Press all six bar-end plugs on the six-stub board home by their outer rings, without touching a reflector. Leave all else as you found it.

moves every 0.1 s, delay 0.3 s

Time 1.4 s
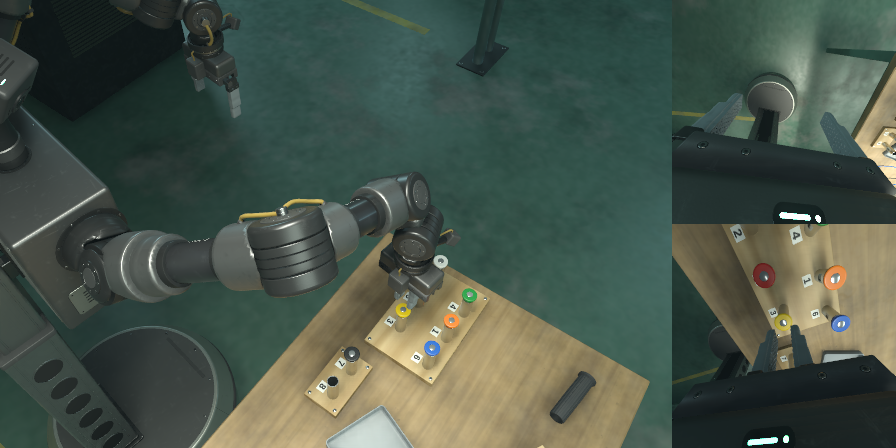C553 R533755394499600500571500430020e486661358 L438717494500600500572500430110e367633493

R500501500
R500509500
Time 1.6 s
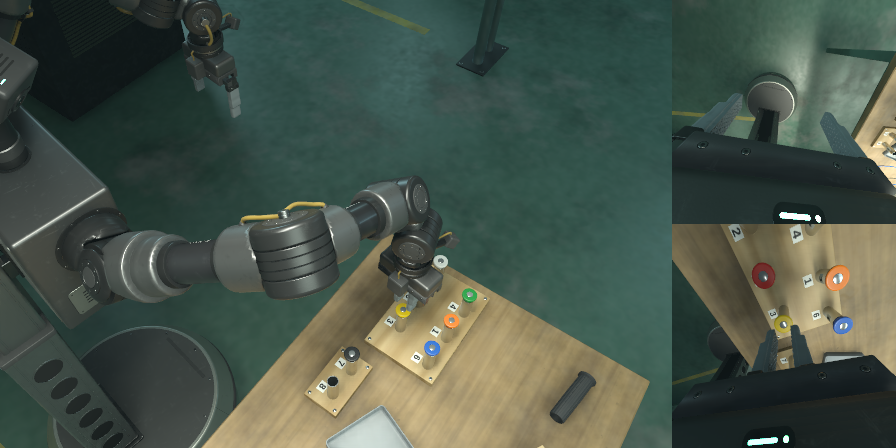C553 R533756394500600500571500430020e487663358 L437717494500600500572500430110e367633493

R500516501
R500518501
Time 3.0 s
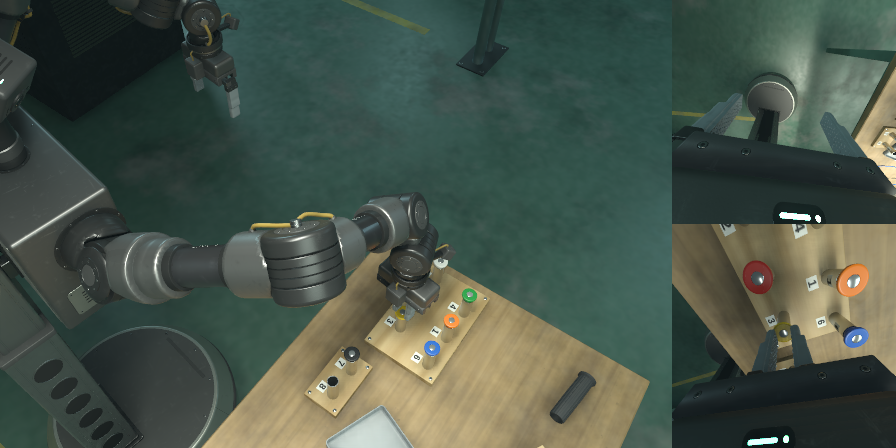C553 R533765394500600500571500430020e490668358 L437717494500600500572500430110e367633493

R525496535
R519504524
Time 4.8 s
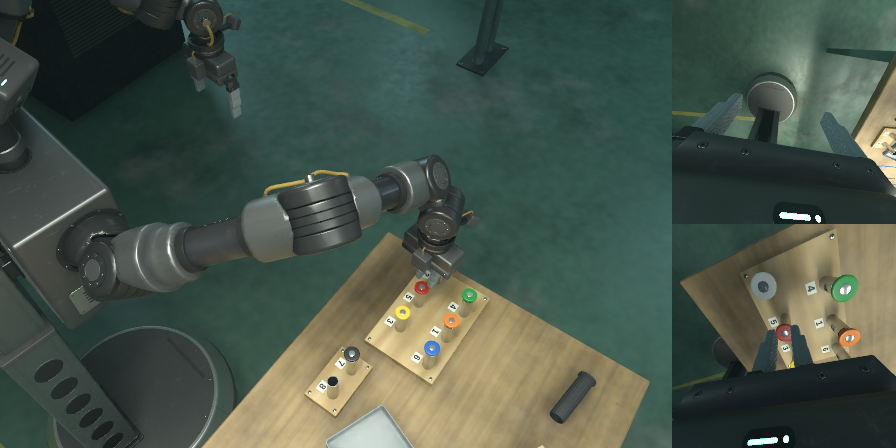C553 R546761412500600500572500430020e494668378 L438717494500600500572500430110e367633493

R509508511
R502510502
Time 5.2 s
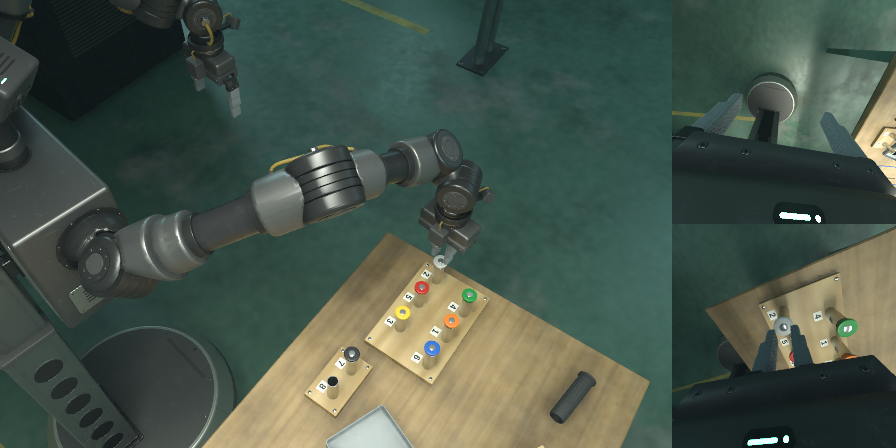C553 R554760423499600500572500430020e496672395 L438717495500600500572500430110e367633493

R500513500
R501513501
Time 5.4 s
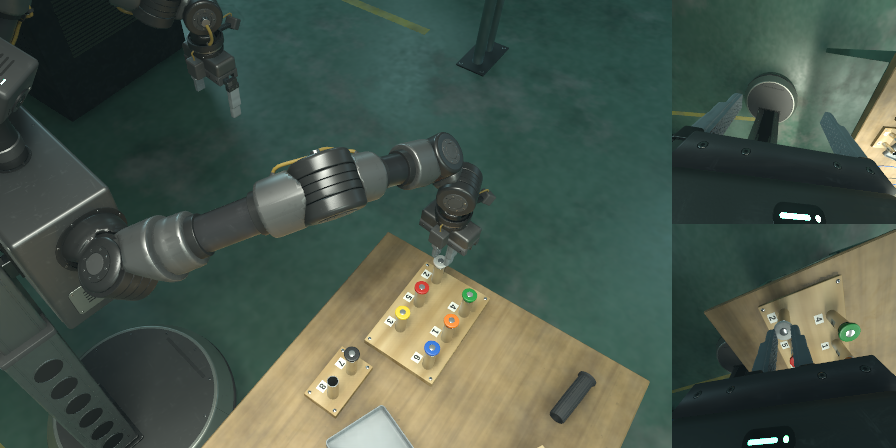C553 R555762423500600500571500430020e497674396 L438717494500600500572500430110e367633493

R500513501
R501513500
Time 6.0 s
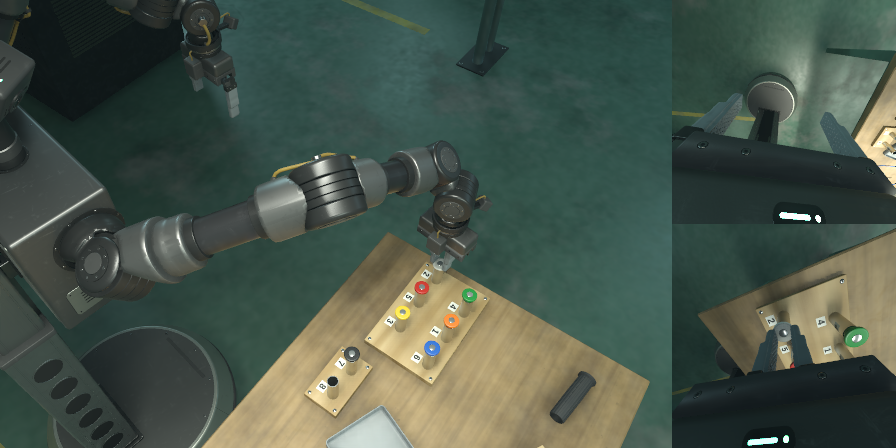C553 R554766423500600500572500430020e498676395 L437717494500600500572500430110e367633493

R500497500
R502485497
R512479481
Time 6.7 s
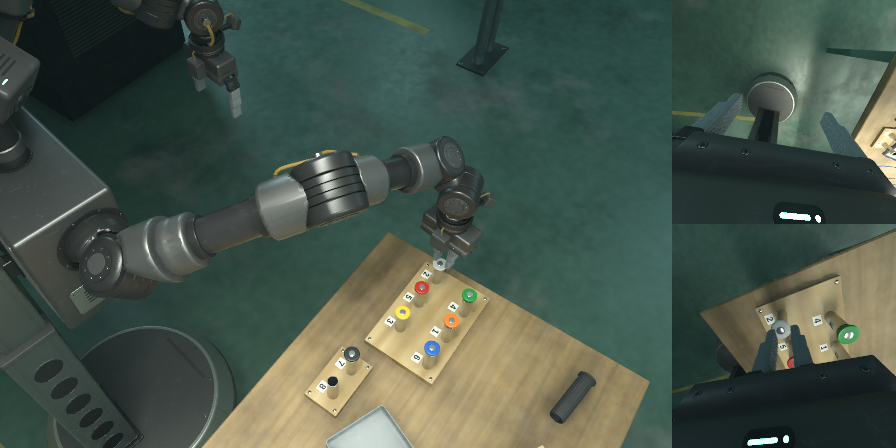C553 R556762421500600500572500430020e497674395 L438717495500600500572500430110e367633493

R510509484
R502510497
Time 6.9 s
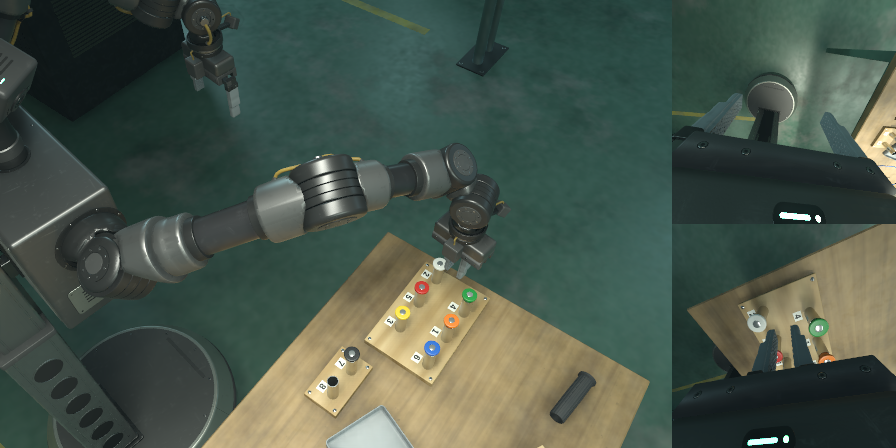C553 R563758409500600500572500430020e498677392 L437717494500600500572500430110e367633493

R499510500
R499511500
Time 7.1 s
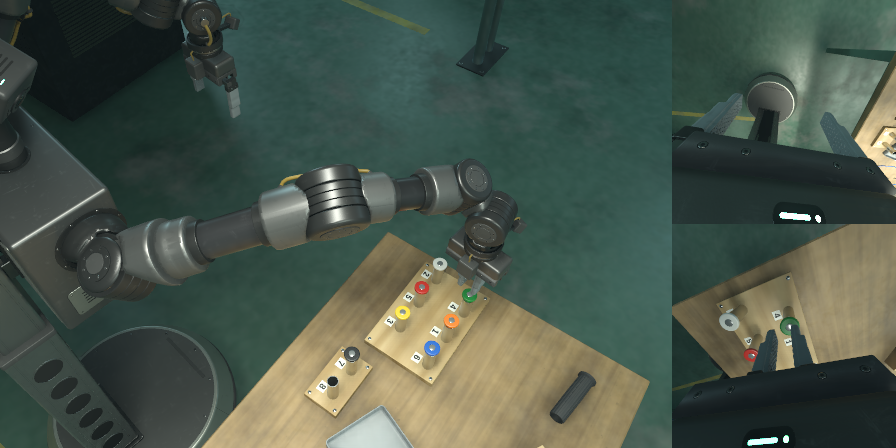C553 R566759404499600500571501430020e499679392 L438717494500600500572500430110e367633493

R500513500
R501513500
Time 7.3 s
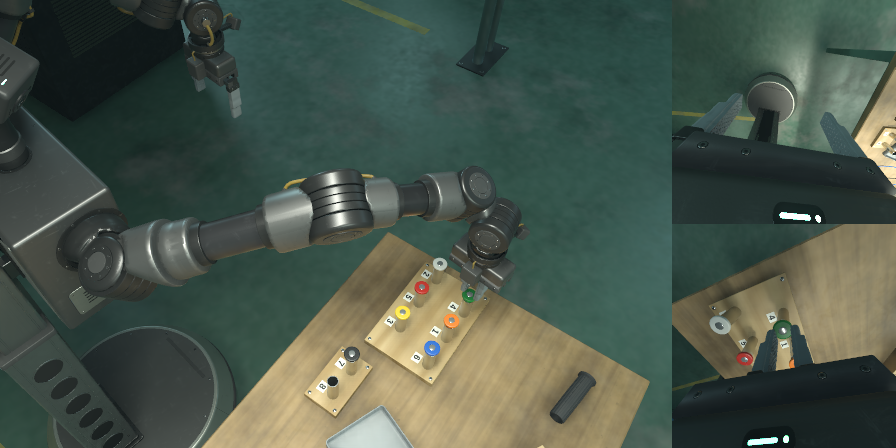C553 R567762403499600500572501430020e500680391 L438717494500600500572500430110e367633493

R501513500
R501513500
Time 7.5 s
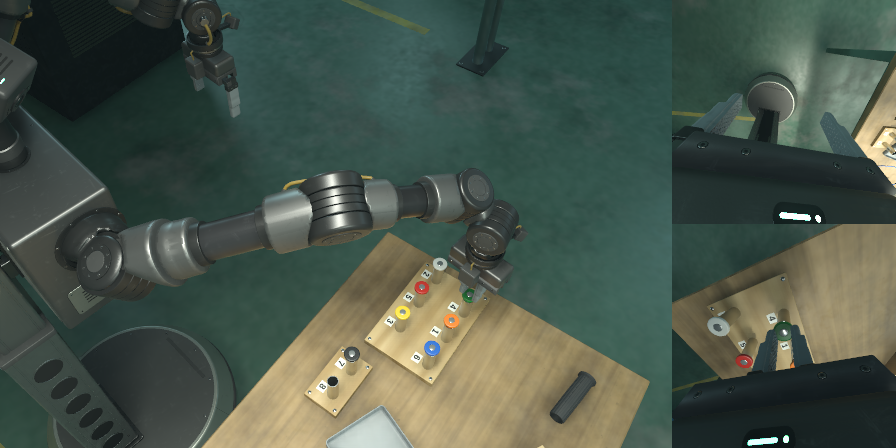C553 R567763403500600500572500430020e500681391 L437717494500600500572500430110e367633493

hold
R500497500
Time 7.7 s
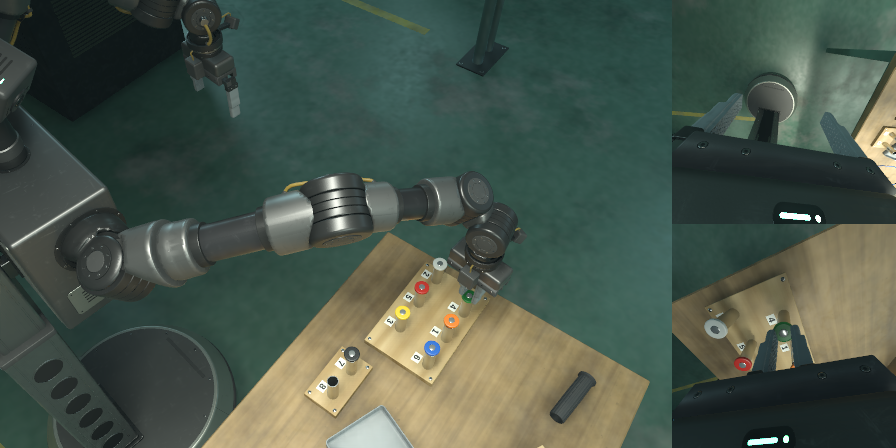C553 R567765403500600500572500430020e500682391 L437717494500600500572500430110e367633493

R499485498500500500500
R491478487
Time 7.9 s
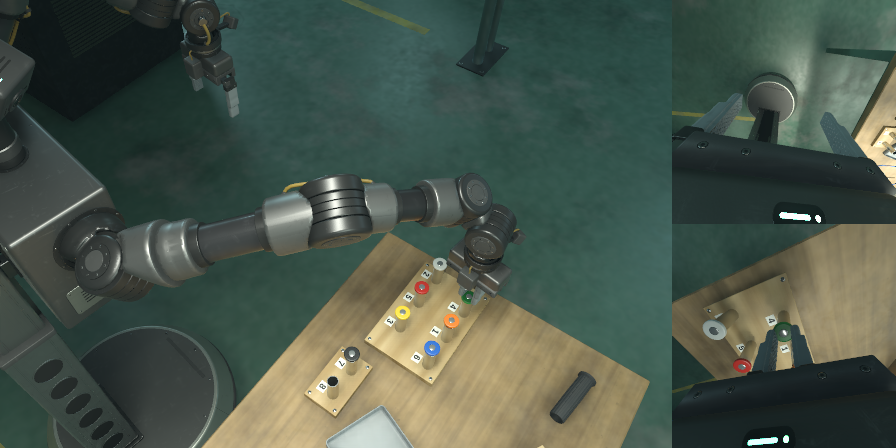C553 R567766403500600500571500430020e501683391 L437717494500600500572500430110e367633493

R480480474
R472488465
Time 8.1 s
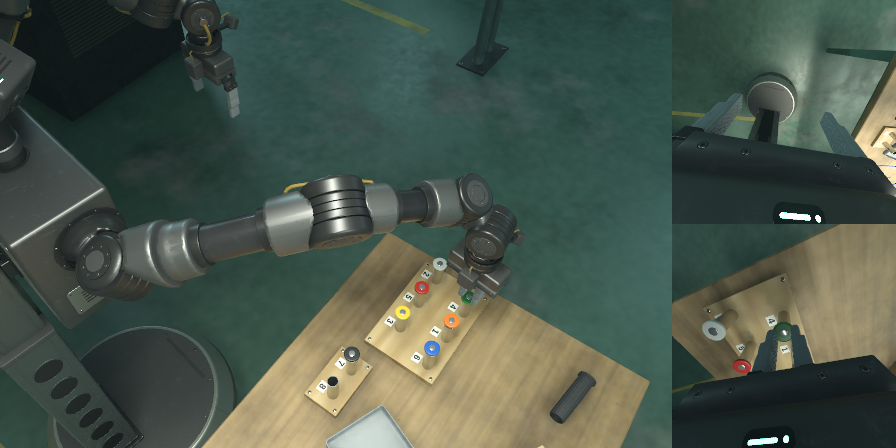C553 R567765403500600500572500430020e500681390 L437717494500600500572500430110e367633493

R473496466
R483504477
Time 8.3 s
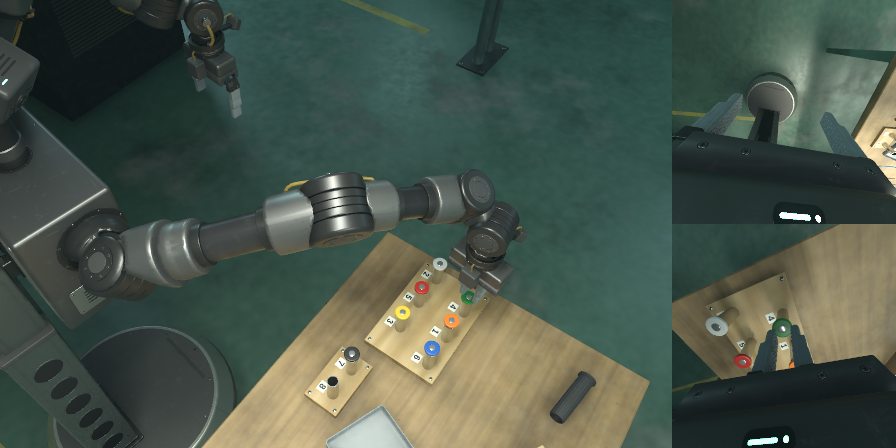C553 R565761400500600500571500430020e498676384 L438717495500600500572500430110e367633493

R493508490
R498510498e500501499
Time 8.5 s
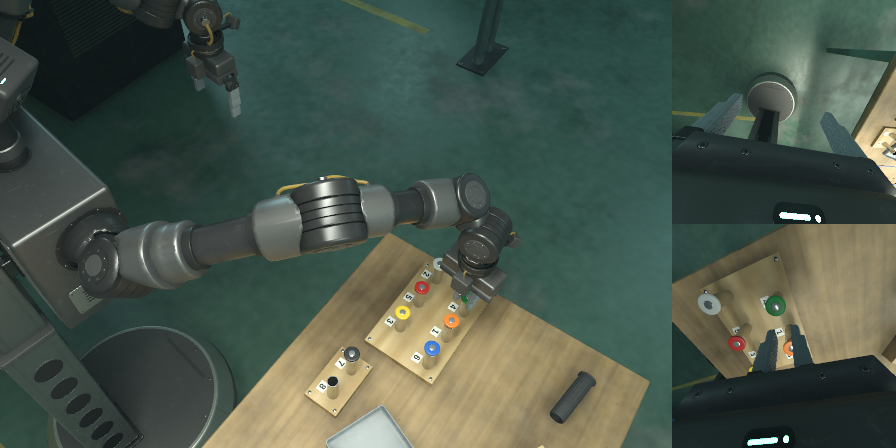C553 R561759395500600500572500430020e497673380 L437717494500600500572500430110e367633493

R499511500
R499512500
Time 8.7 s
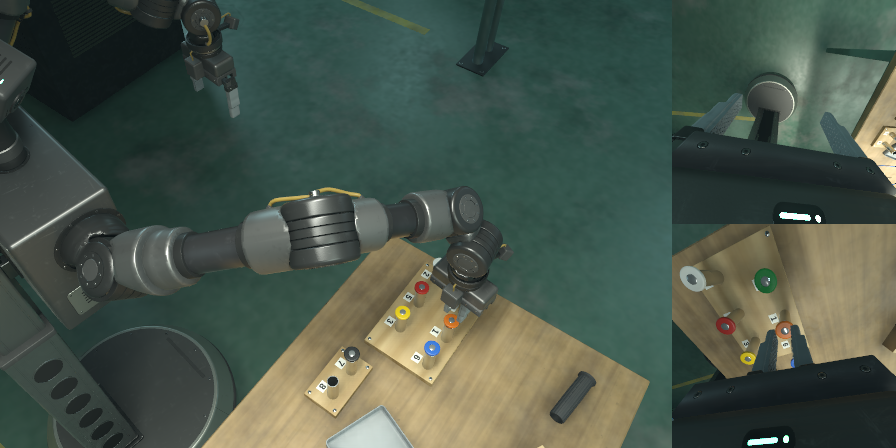C553 R556760388500600501572500430020e495671371 L437717494500600500572500430110e367633493

R500513500
R500513500
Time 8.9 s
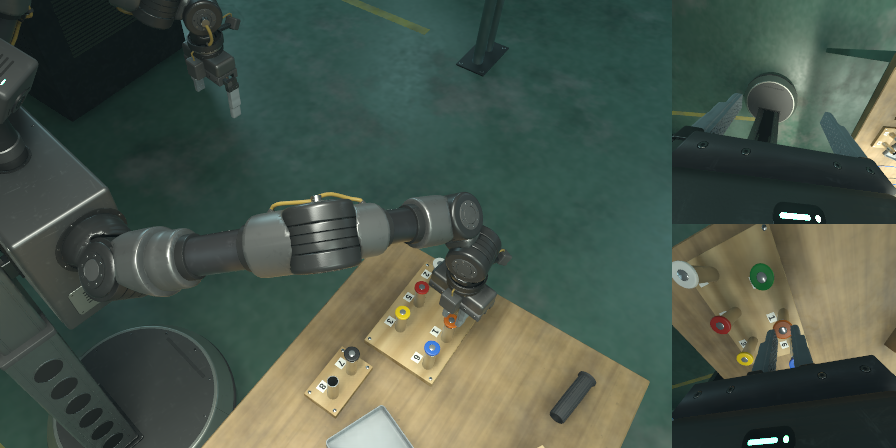C553 R556761388500600500572500430020e495671371 L438717494500600500572500430110e367633493

R500513500
R500514499
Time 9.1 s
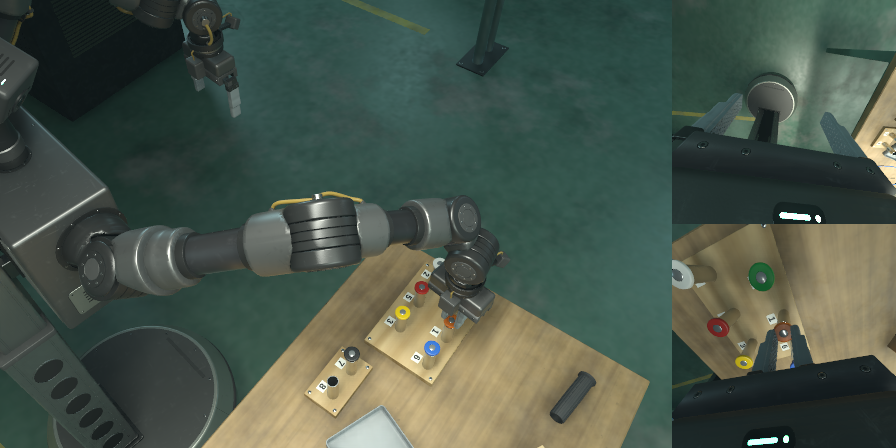C553 R556764388500600500572500430020e495672372 L437717494500600500572500430110e367633493

R500512499
R500498499
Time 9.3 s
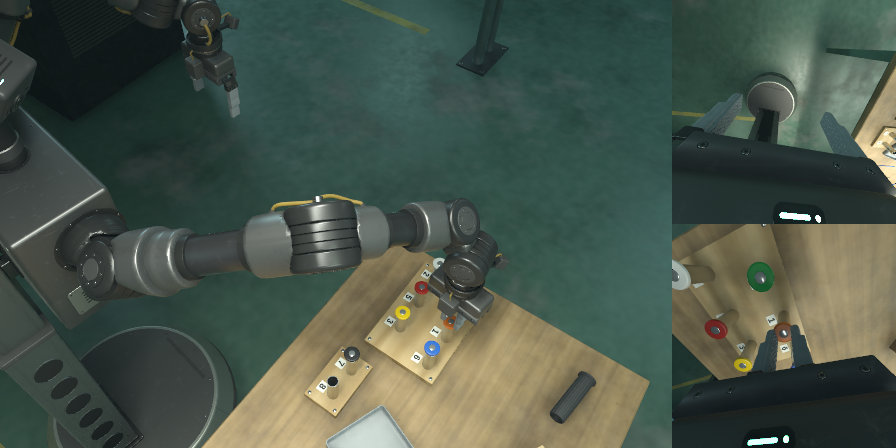C553 R556765388501600500572500430020e496673372 L437717494500600500572500430110e367633493

R498485497
R490479487
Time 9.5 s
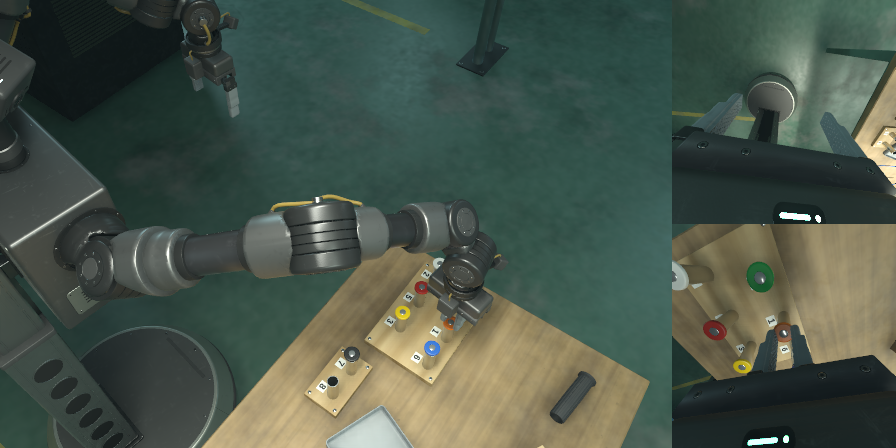C553 R556766389501600500572499430020e496674371 L437717494500600500572500430110e367633493

R479480475
R472488465
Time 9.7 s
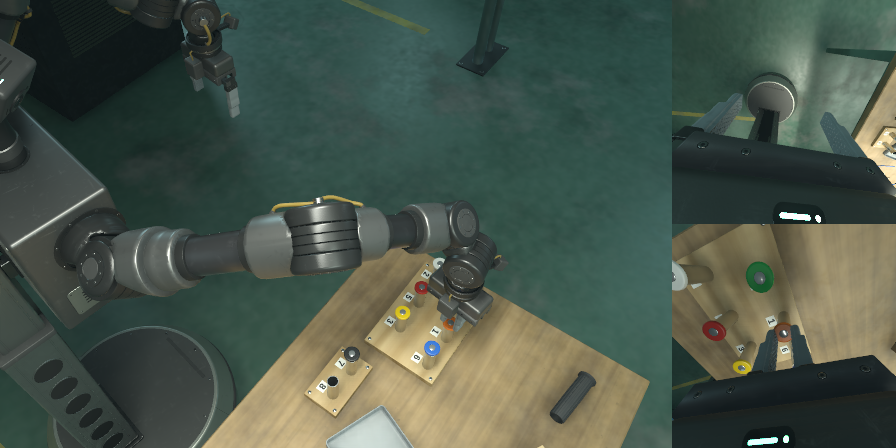C553 R556766388500600500572500430020e496674371 L437717494500600500572500430110e367633493

R474496466
R483504477
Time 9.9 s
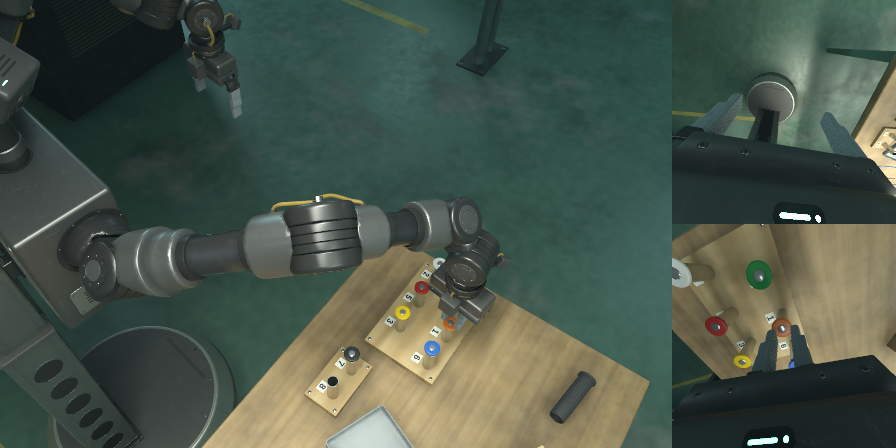C553 R555762387500600500572500430020e494670370 L438717494500600500572500430110e367633493

R493509489
R499510498
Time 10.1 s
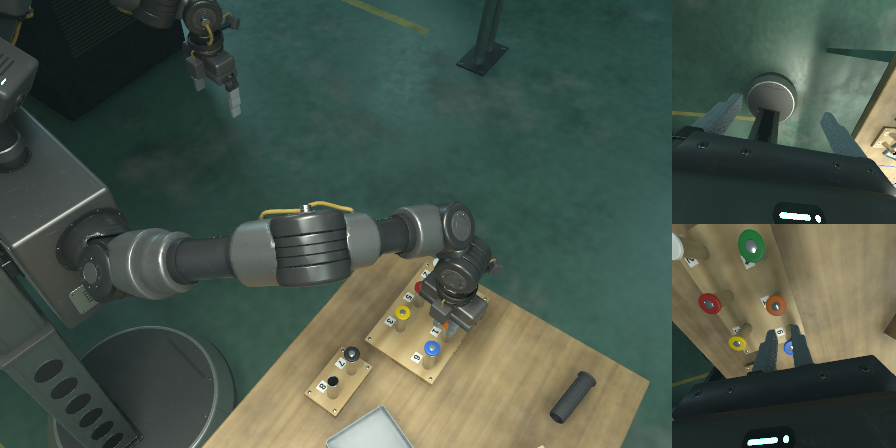C553 R550759380501600500571500430020e491667361 L437717494500600500572500430110e367633493

R499511500
R499512500
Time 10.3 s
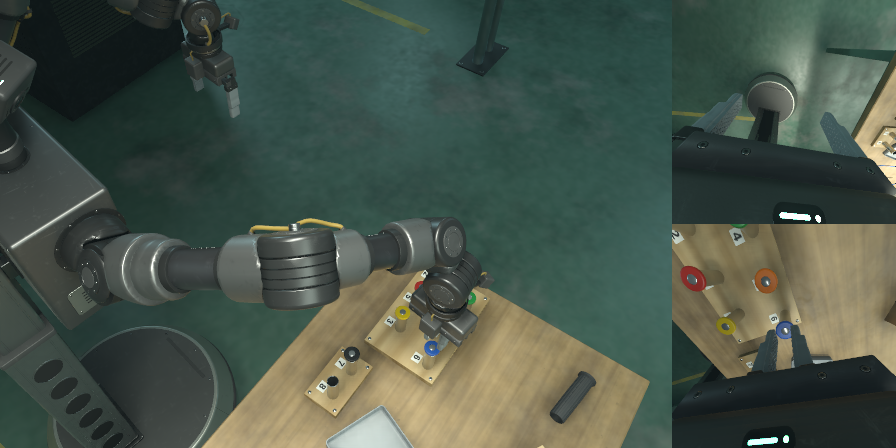C553 R545760374500600501572500430020e488667354 L437717494500600500572500430110e367633493

R499513499
R500513500
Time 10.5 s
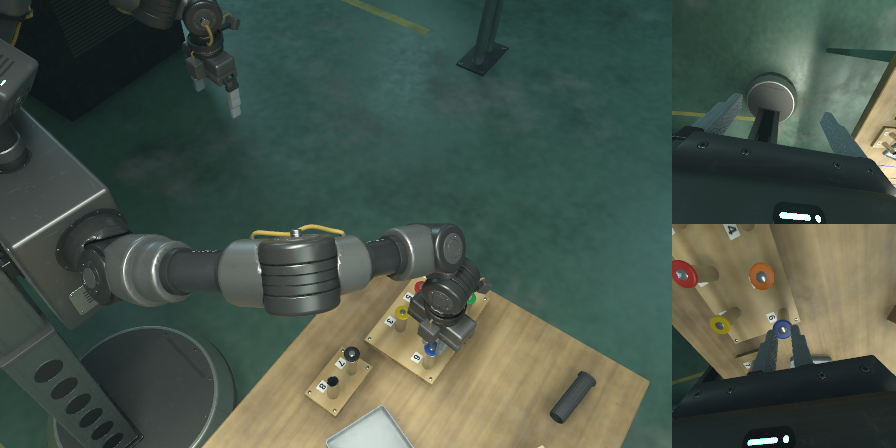C553 R545762374500600500571500430020e488668354 L438717494500600500572500430110e367633493

R500513500
R500514500
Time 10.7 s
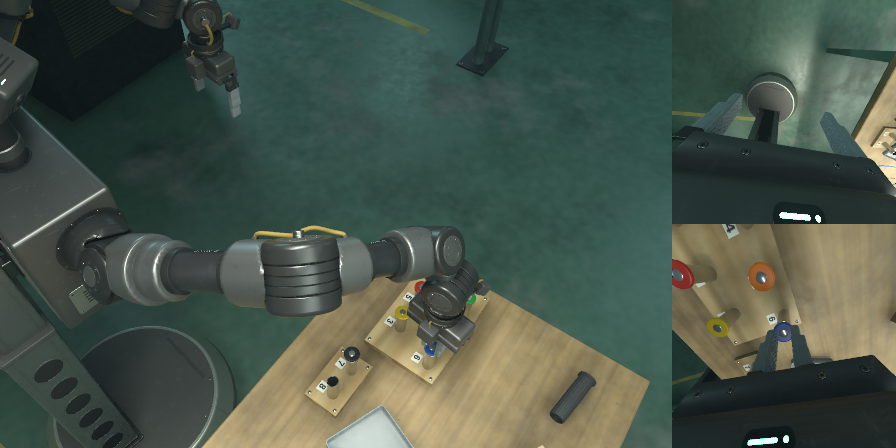C553 R545764374500600500572500430020e489669354 L437717494500600500572500430110e367633493

R500513499
R500511499
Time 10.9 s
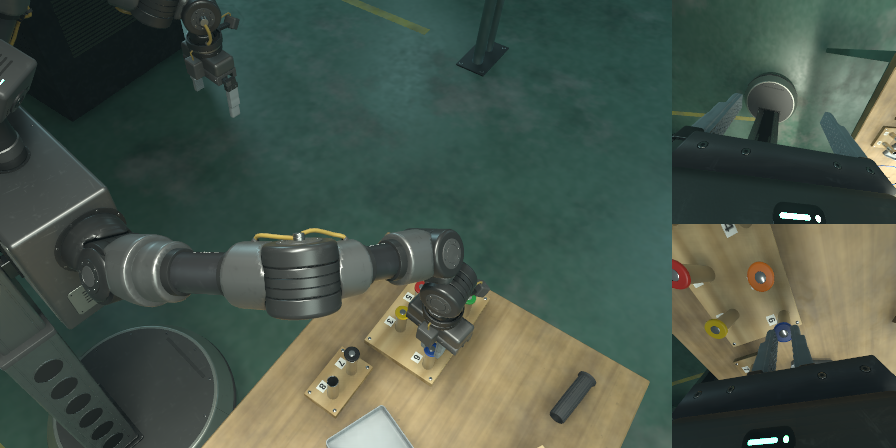C553 R545765374501600500572500430020e489670353 L437717494500600500572500430110e367633493

hold
hold
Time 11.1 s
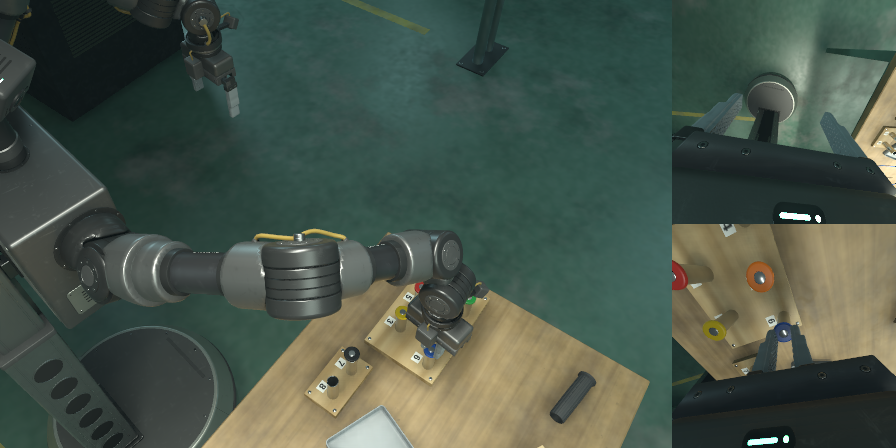C553 R545766374501600500571499430020e490671353 L437717494500600500572500430110e367633493

hold
R500496499
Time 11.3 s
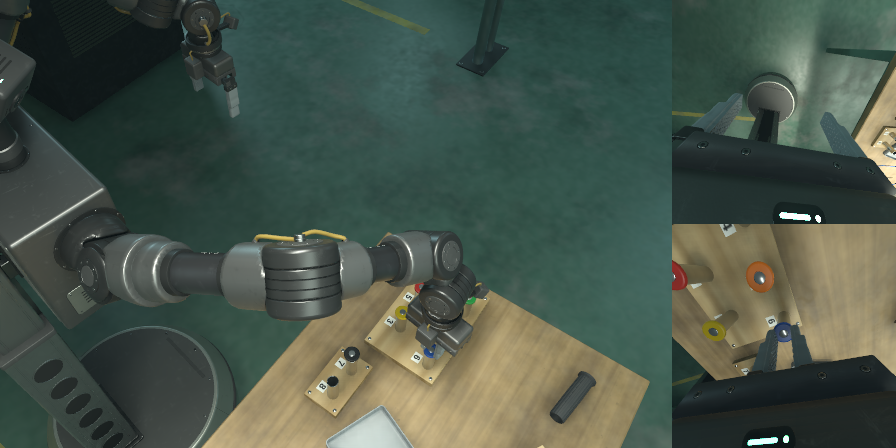C553 R545766374501600500572500430020e490671353 L437717494500600500572500430110e367633493

R499479500500500501540
R497459502500500500540
R490445503500500500540
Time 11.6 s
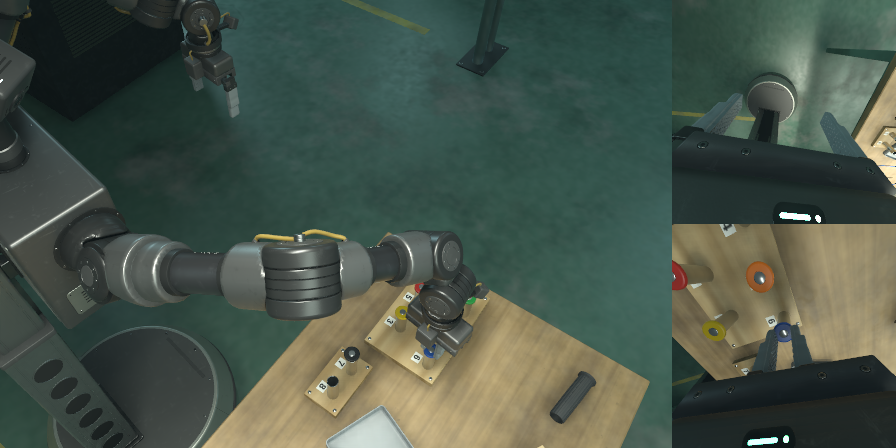C553 R545766374501600500572500430020e490671353 L437717494500600500572500430110e367633493

R481442505500500500540
R476448506500500500540
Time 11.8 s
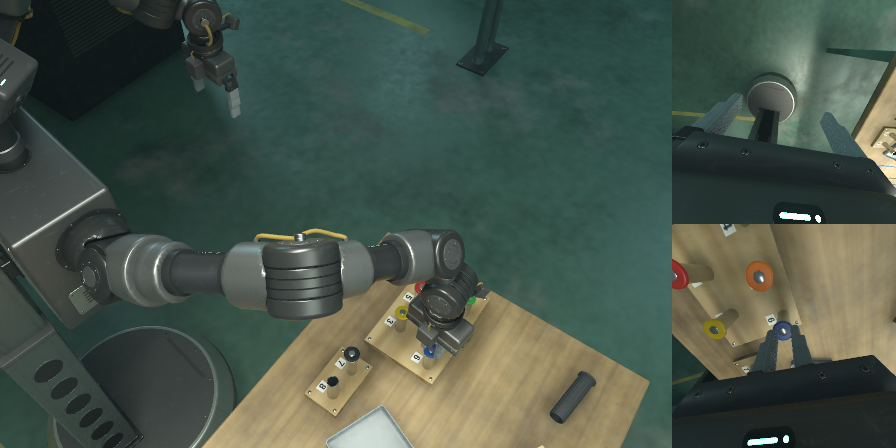C553 R545763374500600500572500430020e489669353 L438717494500600500572500430110e367633493

R477463505499500500540
R481475504499500501537e483480497
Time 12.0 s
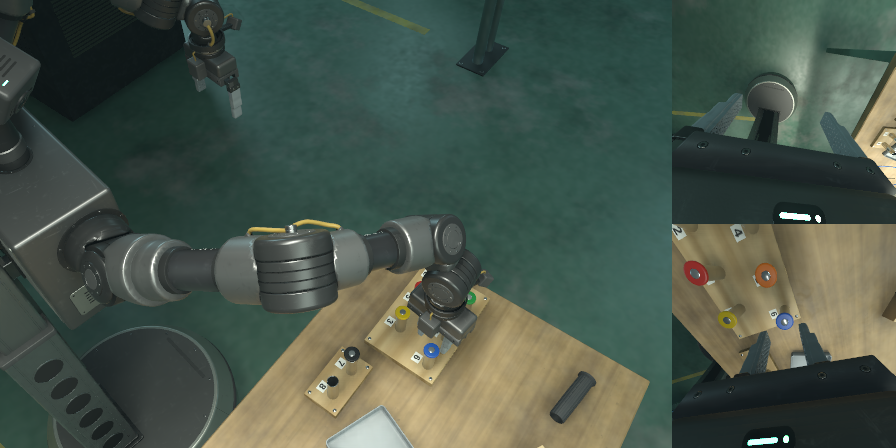C553 R544753374500600500572500430049e485663354 L438717494500600500572500430110e367633493

R489488502500500501500e491489500
hold
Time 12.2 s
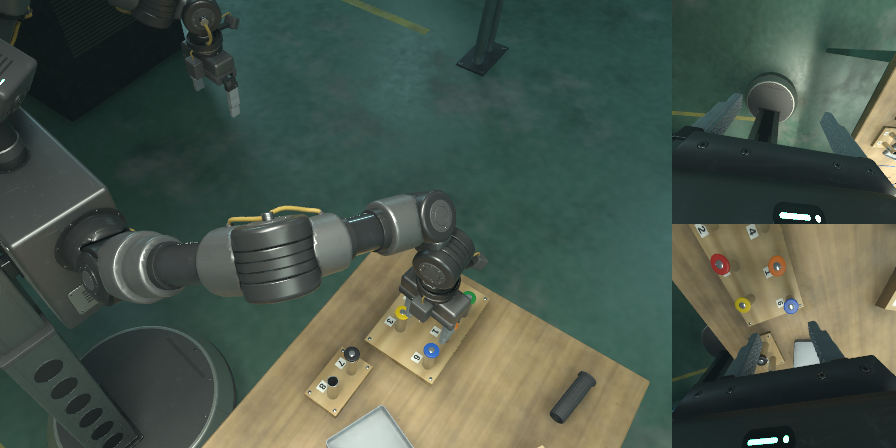C553 R539742376501600501572500430073e481657353 L437717494500600500572500430110e367633493

hold
hold
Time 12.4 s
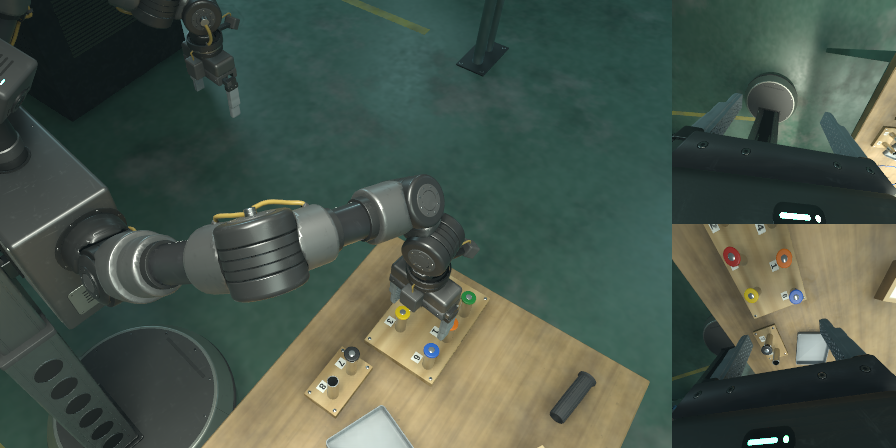C553 R535737376501600500572499430102e477653352 L437717494500600500572500430110e367633493

hold
hold
